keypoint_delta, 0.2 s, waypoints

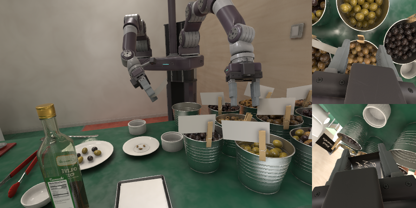R -28 172 693, 46 69 -56, 14 57 81, 55. L 269 172 517, -7 92 -39, -99 -3 10, 54. Camera 376, -2 29 96, 100 7 0

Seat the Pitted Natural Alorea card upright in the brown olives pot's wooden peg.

R500500500501503504500497497 L501503500504501499494500499
